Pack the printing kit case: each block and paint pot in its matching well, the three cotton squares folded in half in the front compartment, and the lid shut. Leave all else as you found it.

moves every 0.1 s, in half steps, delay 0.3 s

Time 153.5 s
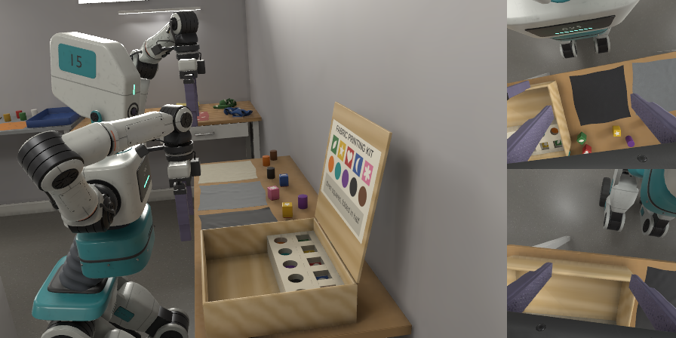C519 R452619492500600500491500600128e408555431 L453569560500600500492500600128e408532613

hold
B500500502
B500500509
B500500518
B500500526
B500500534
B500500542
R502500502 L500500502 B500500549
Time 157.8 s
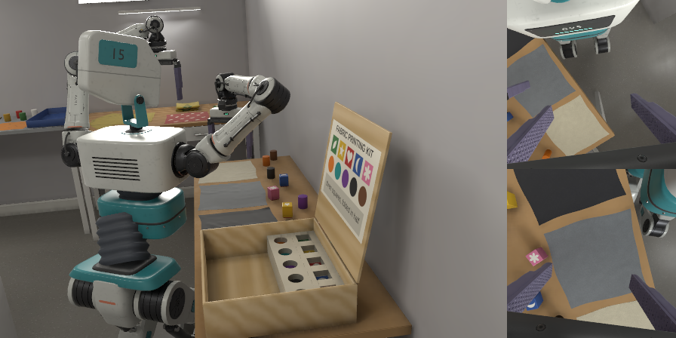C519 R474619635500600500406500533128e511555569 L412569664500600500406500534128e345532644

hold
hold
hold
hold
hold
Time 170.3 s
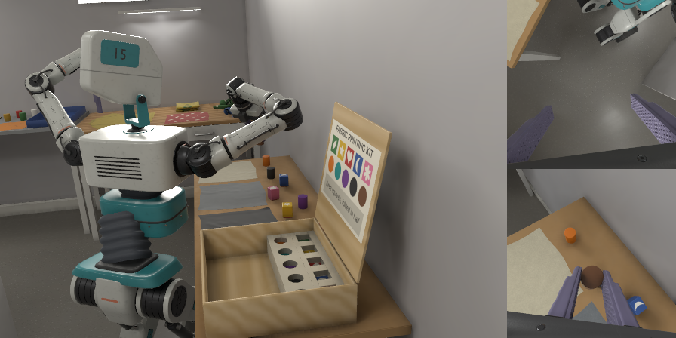C519 R500619683530586541580500440033e523576598 L351583697500600500436499423128e299550657

R489500455 L445512529500470502500e485510492
R491500467498504500500 L451510527500472500500e486508497
R496500481 L470506517500482500500
hold
L500500502
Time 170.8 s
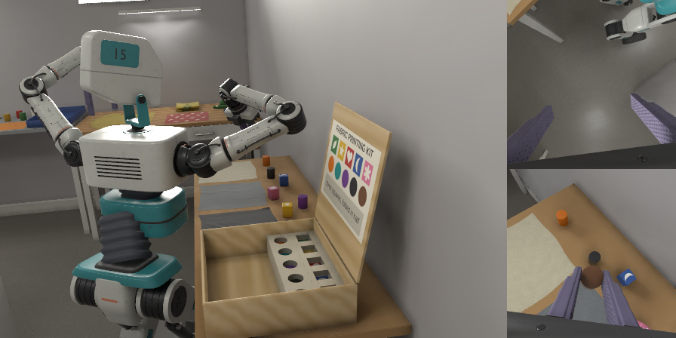C519 R496618667532586538577500436033e525577588 L334586706500600499464499407128e292554655

hold
L500500500
B499500499
B499500497
B500500494
B500500492
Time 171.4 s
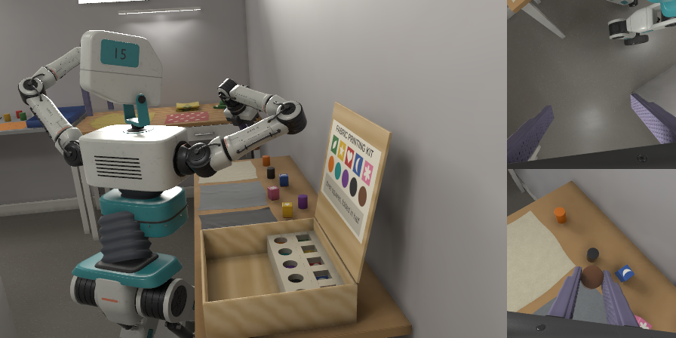C519 R496618666532587538576500435033e525577588 L333587707500600499467499406128e292554655

B500500490
B500500488
B500500486
B500500485
B500500484
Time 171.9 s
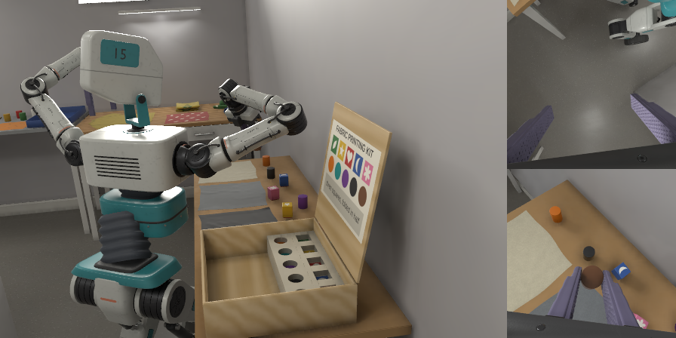C519 R497618663533587537575500434033e525577585 L336587708500600500464499407128e294554657

B500500484
B500500484
B500500483
B500500484
B500500485
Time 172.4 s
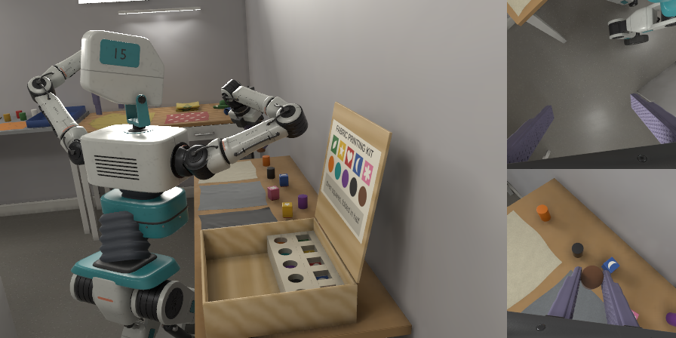C519 R502618656536587535570500429033e524577575 L344587712500600500458499409128e299554664

B500500486
B500500488
B500500490
B500500491
B500500493
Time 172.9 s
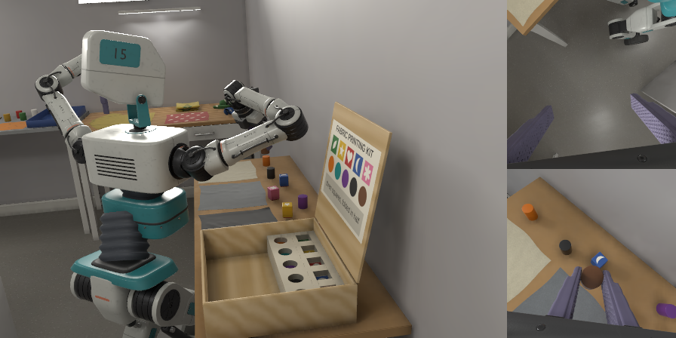C519 R506618650538587533566500425033e523577568 L351587714500600500453499412128e303554669

B500500496
hold
hold
hold
hold
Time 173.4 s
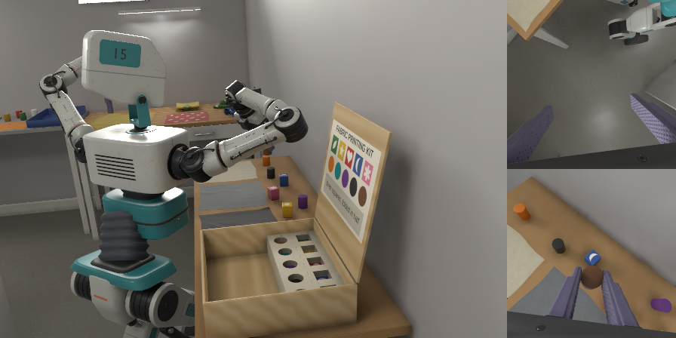C519 R507618647538587532564500423033e523577565 L354587715500600500451499413128e305554671

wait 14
B492500494
B479500484
B470501477
B472501479
B485500489
B497500491
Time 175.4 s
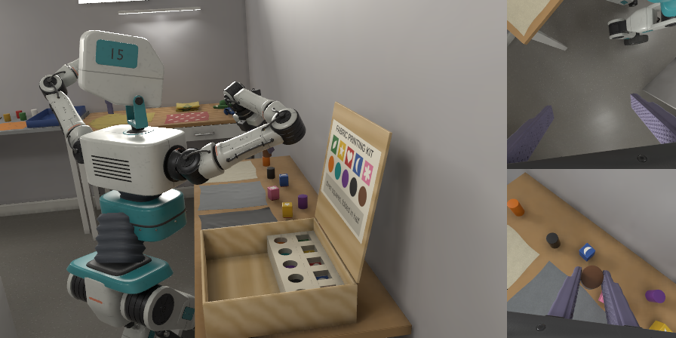C519 R506618638539587530561500421033e520576559 L355587712500600499448499414128e305554670

B501500479
B498500463
R500500496 L502498498 B496500449
R500500496 B495500439
B494500434
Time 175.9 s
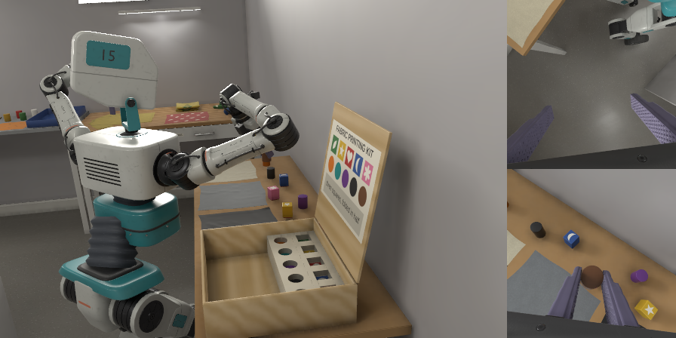C519 R507618622542587527554499416033e513576539 L364587709500600500441499420128e309554671

B494500433
R500498498 L500500498 B494501437
B495501445
B496500457
R500500502 L498500500 B498500472
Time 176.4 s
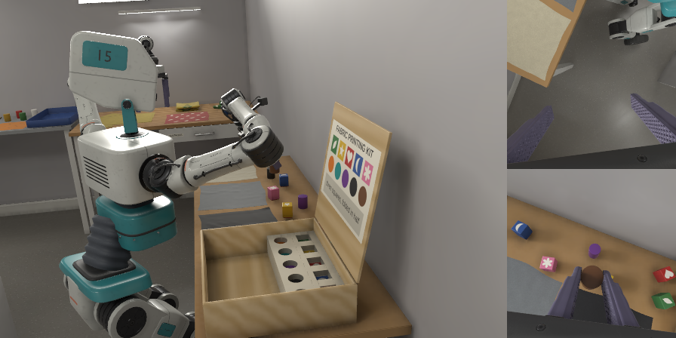C519 R512618592547587517534500406033e501577513 L391587708499600500424499435128e327554682

R500500502 B499500488
R500500504 L496500504
hold
hold
hold
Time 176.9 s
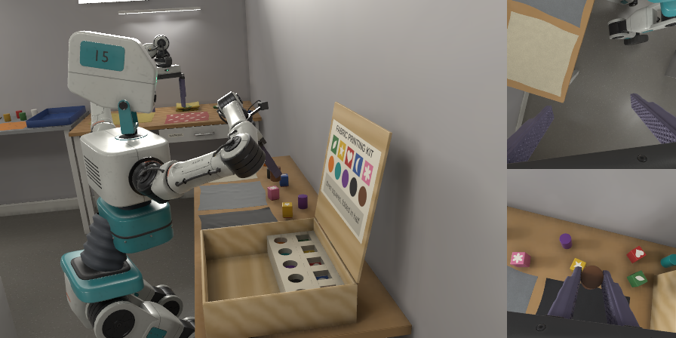C519 R511618576549587511523500403033e489577496 L405587706499600500417499444128e341554688

hold
R502500482500502500500
R504500464
R503500448500504500500
R504500438
R507500426500506500500
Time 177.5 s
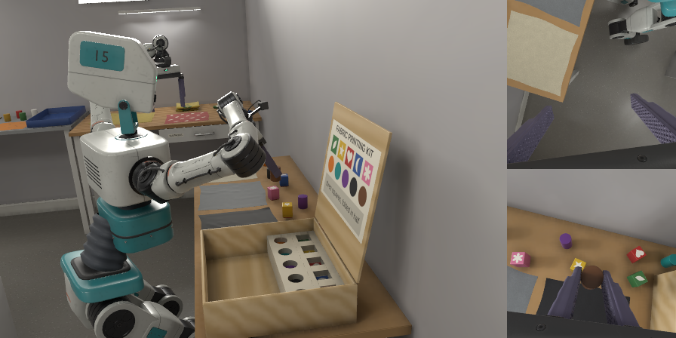C519 R512618575549587511523500403033e489577495 L405587706500600500417499444128e341554688

R508500418500506500500
R507500414498506500500
R507500412498506500500
R507500414498508500500
R505502414500508500500
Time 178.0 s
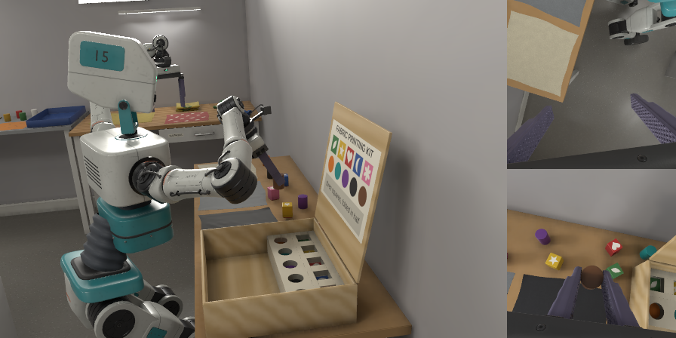C519 R513618557549587510519501402033e482589481 L405587706500600500417499444128e341554688

R506502420500506500500
R505502428498506500500
R505500428498506500500e460532476
R506500420498506500500e449530471
R505502412500506502500e439524470
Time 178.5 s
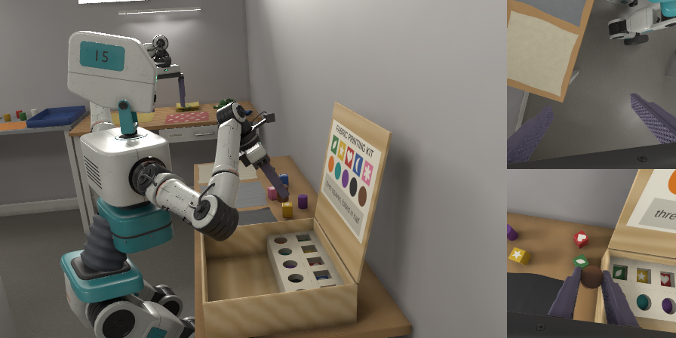C519 R515619533550586507513501401033e471606469 L405587706500600500417499444128e341554688

R505504414500508500500e435520471
R507502414498508500500e432506473
R507502414498506500500e426496474
R505502414500506500500e424490478
R505504414500508498500e421486482
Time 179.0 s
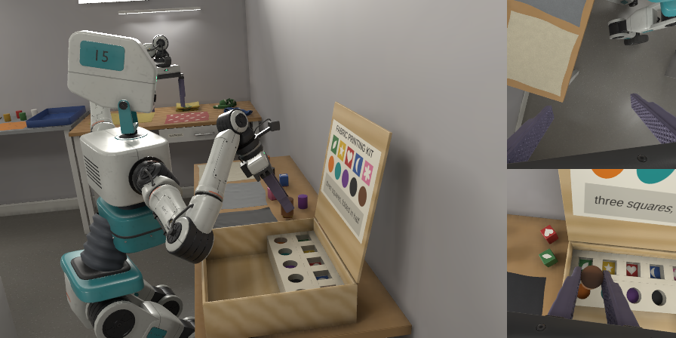C519 R516619511550587504507501400033e456614462 L405587706500600500417499444128e341554688

R505504414500508498500e421476486
R505504412500506500500e427468491
R505506414498506500500e448478497
R505512414498506498500e462498500
R504522418e470512501 Le500502500
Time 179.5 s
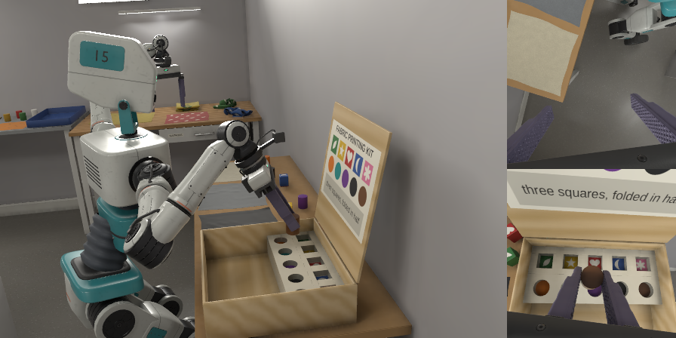C519 R518620485550587501501501400033e431608456 L405587706499600500417499444128e341554688

R504532422500504500500e472514501
R503534430498504500500e478512502
R502534442498504500500e480514502
R501530452e488512501
R502522462e490510501
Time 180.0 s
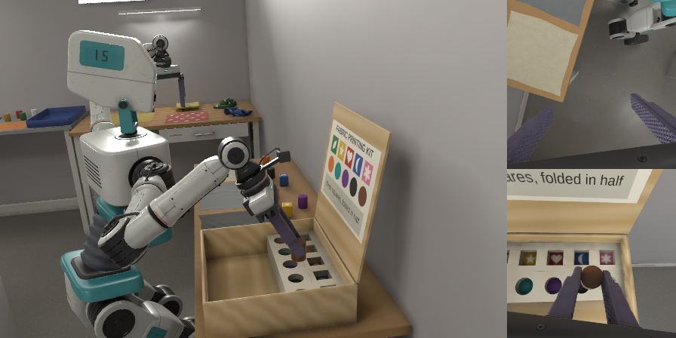C519 R519625464550587499497500400033e424609456 L405587706499600500417499444128e340554689

R501514474
hold
R500502498
hold
hold
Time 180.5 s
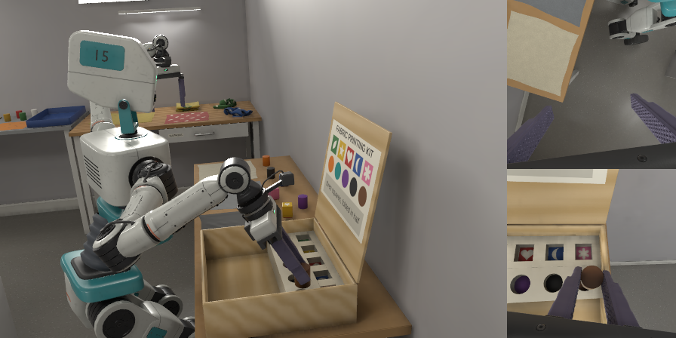C519 R519632451550587497495500400033e421612456 L405587706500600500417499444128e341554689

R499502506
R499506512
R499508514
R499512512
R499516510500502500500
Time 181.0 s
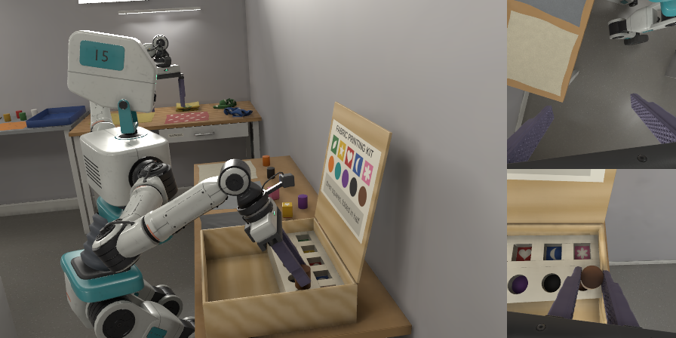C519 R519633451550587497495500400033e421612456 L405587706499600500417499444128e341554689

R499516506
R500514502
R498514500
hold
R500502500
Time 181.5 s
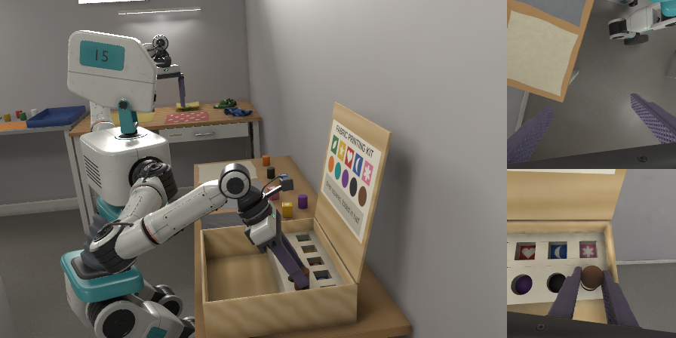C519 R519636454550586497494499400033e419613457 L405587706499600500417499444128e341554689

hold
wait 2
R502502498
R502506498
R500508500
R500508500
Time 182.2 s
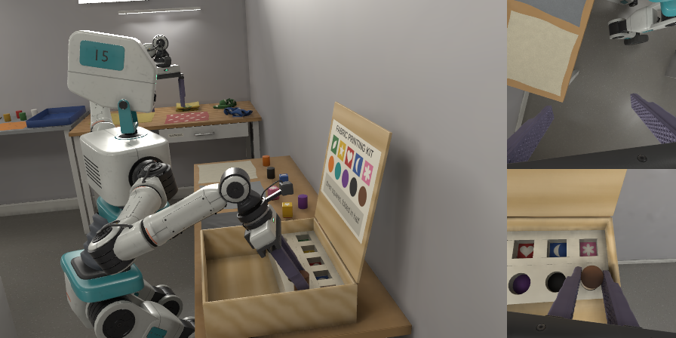C519 R519638454550587497494499400033e418613457 L405587706499600500417499444128e341554689

R500508500
R500510500
R500510500
R500510500
R498508500
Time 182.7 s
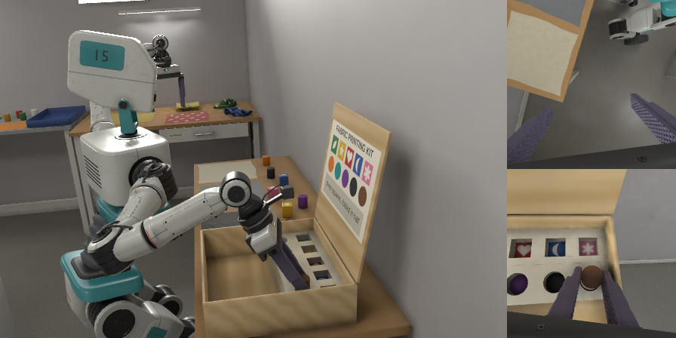C519 R519641454550587497494499400033e418614457 L405587706499600500417499444128e341554689

R498506500
hold
hold
hold
R500500500500500500510
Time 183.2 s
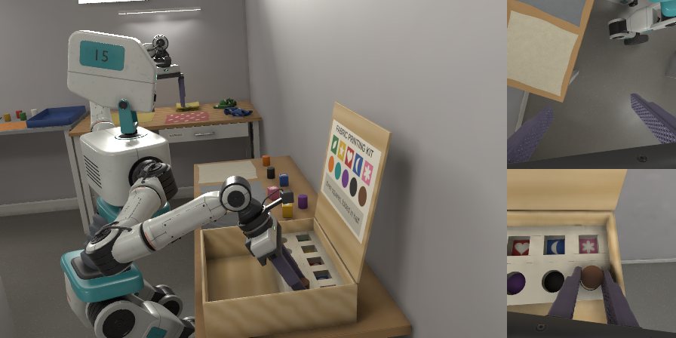C519 R519643454550587497494499400033e416615457 L405587706499600500417499444128e341554689

R500500500500500500507
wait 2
R500496500e502508500
R500488500
R500478500
R500470500
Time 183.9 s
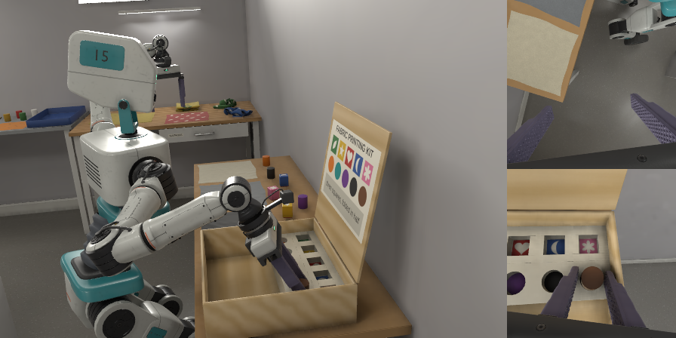C519 R519643454550587497494499400040e417615457 L405587706500600500417499444128e341554689

R500464500
R502458500
R500466500
R500484502
R500496500
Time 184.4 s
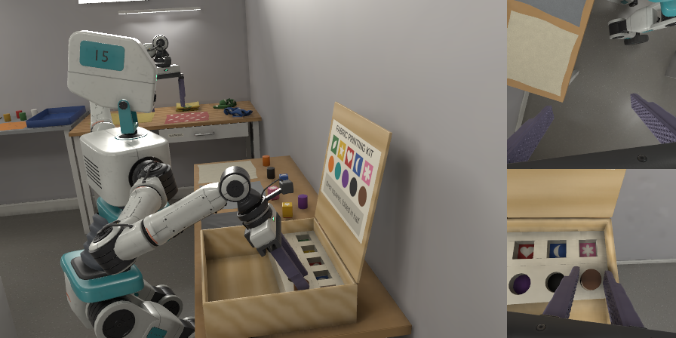C519 R519636454550586497494499400040e419613457 L405587706500600500417499444128e341554688

hold
hold
R499496512500502500500
R498490524502504500504
R498484536502506502500e510496499
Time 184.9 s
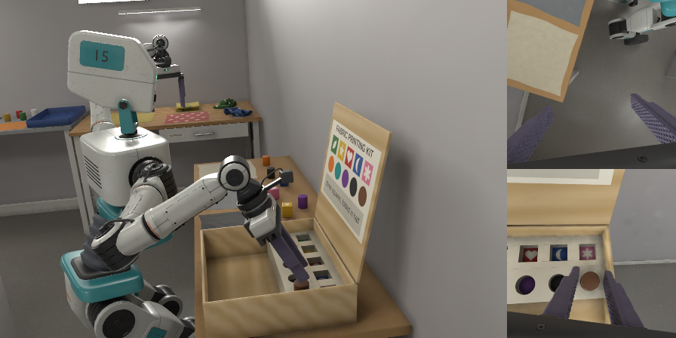C519 R519632454550587497494499400040e420611456 L405587706499600500417499444128e341554688

R497480546500506502507e520496498
R496476560500508502500
R495476570502512504500
R497482574502514504500
R498490578502516504500e534470499
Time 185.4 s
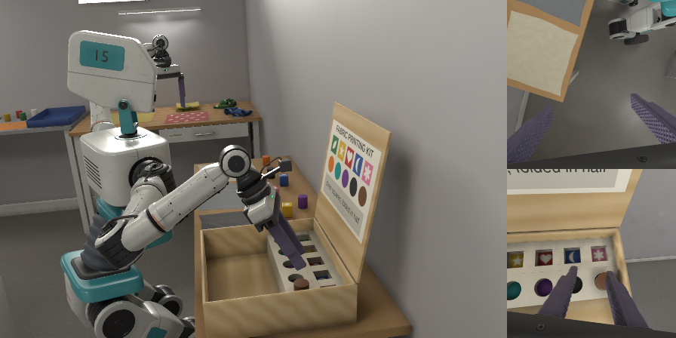C519 R518628463549587495489500401047e422610456 L405587706499600500417499444128e341554688

R498494582503518506500e538448504
R498496582503520506503e538438506
R500498582503522506500e549442511
R500498582505522507500e559448516
R502500583505522507500e568456521
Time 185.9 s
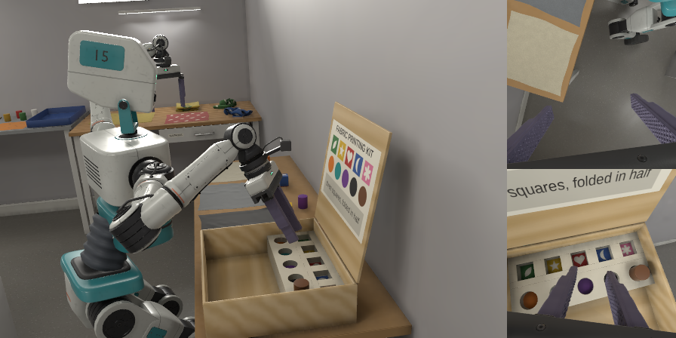C519 R517624487543589488472500404047e434598457 L405587706499600500417500444128e341554688

R504498581503522506500e580462528
R504500577504520504500e579474532
R505500571504518504500e581492534
R504500561504516504500e573496536
R505502549504514504500e545478531
